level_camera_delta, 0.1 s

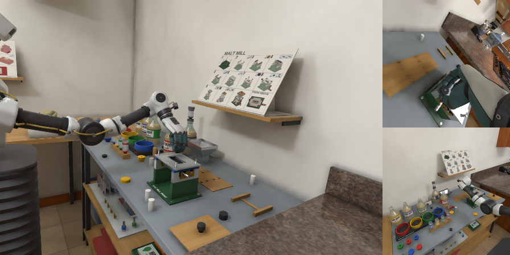R -34 318 997, 1 100 0, 84 -1 -55, 23, tips 17 28 124, 22 65 126, 4 66 126, -12 58 122, -27 61 110. Base. Camera 471, 2 22 98, 100 -8 0

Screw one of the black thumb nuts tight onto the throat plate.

R499501499500482501517t499492500i500510499m500508499r500510500l500510500 B500500500
